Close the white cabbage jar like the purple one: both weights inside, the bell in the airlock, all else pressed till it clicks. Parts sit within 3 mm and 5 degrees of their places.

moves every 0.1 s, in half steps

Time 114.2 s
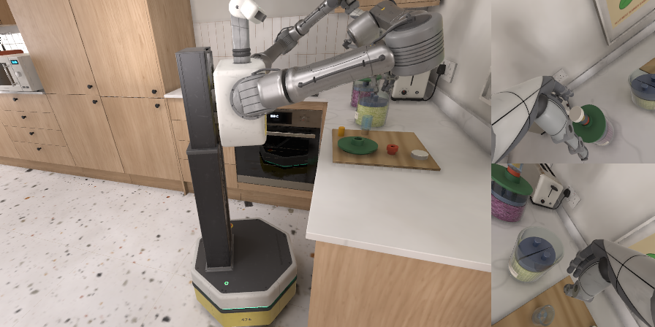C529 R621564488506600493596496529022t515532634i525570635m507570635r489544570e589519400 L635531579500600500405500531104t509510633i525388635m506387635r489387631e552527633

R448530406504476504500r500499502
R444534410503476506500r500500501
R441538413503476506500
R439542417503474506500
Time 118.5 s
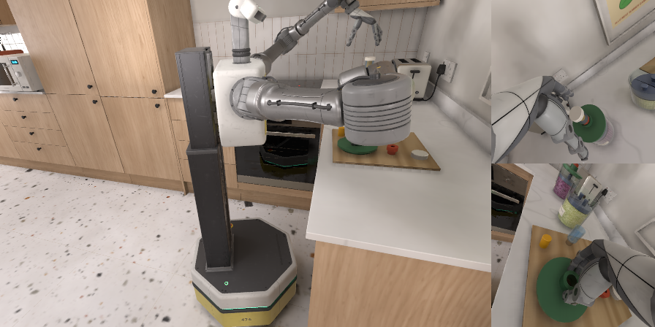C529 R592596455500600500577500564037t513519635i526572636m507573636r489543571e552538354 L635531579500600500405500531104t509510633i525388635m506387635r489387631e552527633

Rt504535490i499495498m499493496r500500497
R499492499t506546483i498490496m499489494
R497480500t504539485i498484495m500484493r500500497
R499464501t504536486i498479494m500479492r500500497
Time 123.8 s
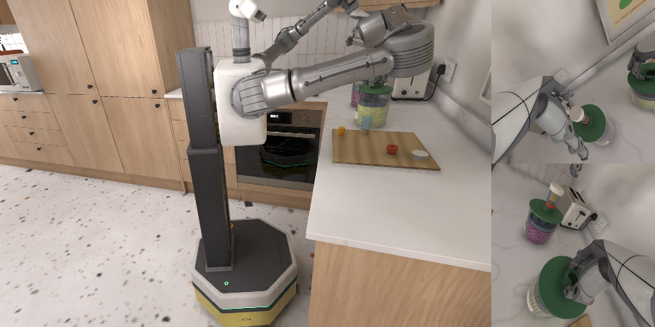C529 R629564517501600500584499554033t515527634i525576635m506577635r489547560e596523417 L635531580500600500405500531104t509510633i525388635m506387635r489387631e552527633

R497528497t504540484
R497540497t503540484
R500544497t505540483
R499542496t505540483
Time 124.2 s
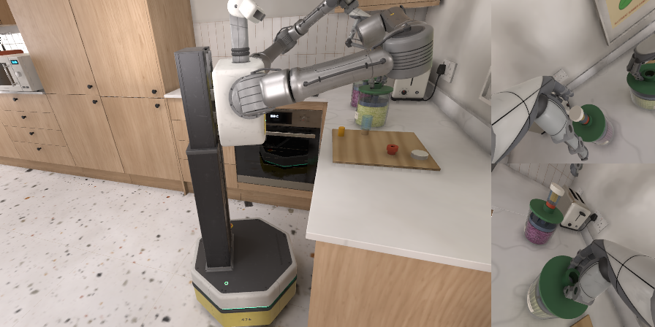C529 R629565517502600501584498554033t515528634i525576635m506577634r489547560e597524417 L635530579500600500405500531104t509510633i525388635m506387635r489387631e552527634

Rt505540483
Rt504539483
Rt504539484
R500528497t502521494i499490498m500489497
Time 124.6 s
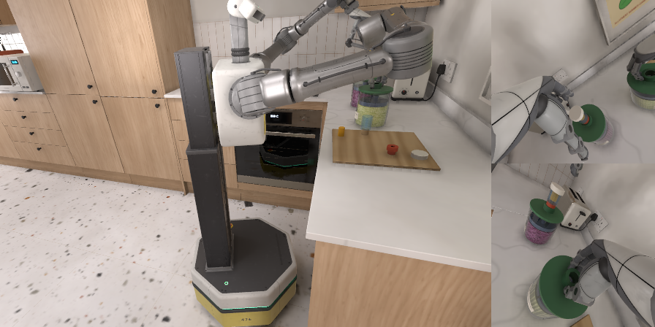C529 R629565517502600500584498554033t515528633i525576635m506577634r489547560e597524417 L635531580500600500405500531104t509510633i525388635m506387635r489387631e552527633

R500504497t500501500i500500501m500500501
R499492496t500499500i500501500
Ri500501500m500501500
R496490496t500501500i500501500m500501500
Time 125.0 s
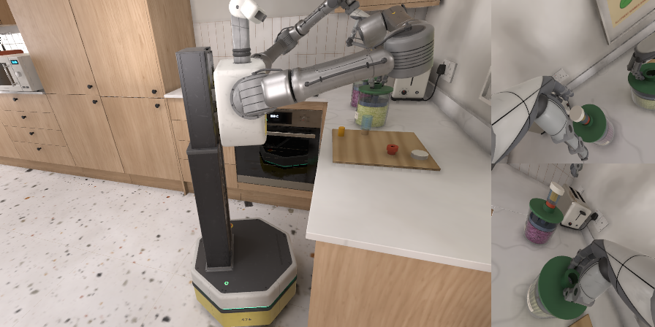C529 R629564517501600499584500554038t514525634i526578635m506579635r489547560e596524417 L636531580500600500405500531104t509510633i525388635m506387635r489387631e552527633

R496484496i500502500m500502500
R497470494t500497500i500505500m500505500
R496458493500502500500t498490500i500510500m500510500r500498505
R493452476500504500500t498487500i500512500m500512500
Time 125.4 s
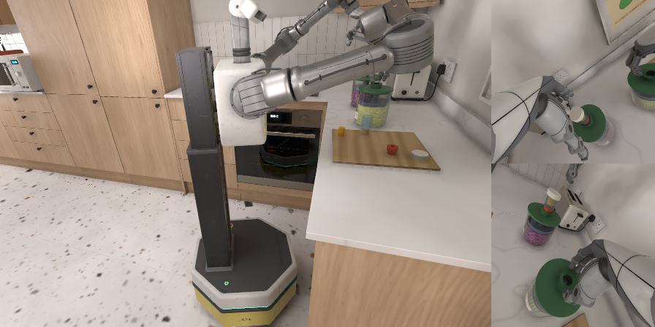C529 R629558516501600499585500553051t513519634i526585635m506586635r489546563e596521417 L635531580500600500405500531104t509510633i525388635m506387635r489387631e552527633

R488456445500506500500t498487500i500512500m501512500r500499506
R485470415500508500500t498490500i500509500m501510501r500499506
R481492399500510500500t499494500i500504500m501505500r500499505
R479512395501510501500m500501500r500499504
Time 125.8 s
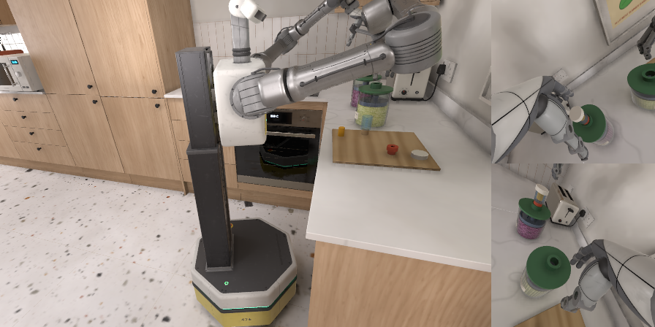C529 R626553499501600500588499548073t512508634i526596636m507597635r489544570e591518404 L635531579500600500405500531104t509510633i525388635m506387635r489387631e552527633

R479524395500510503500i500499500m500498500r500499502
R481534396499510501500m500498500
R479540398499510501500
R481544399499510501500
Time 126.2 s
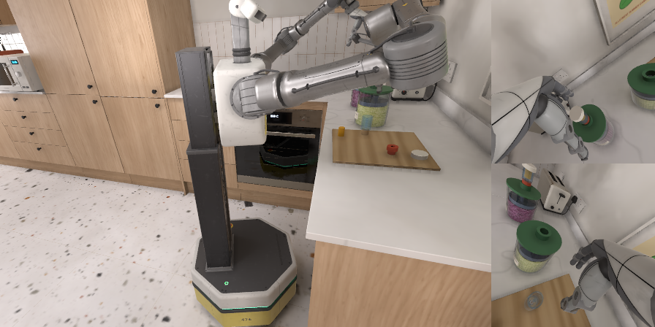C529 R622561478501600500591499542072t511507634i526595635m507595635r489543571e582522385 L635531580500600500405500531104t509510633i525388635m506387635r489387631e552527634

R480546402499510501500e443522418
R482552404499510501500e439520423
R482554406500508500500
R482556409500508500500
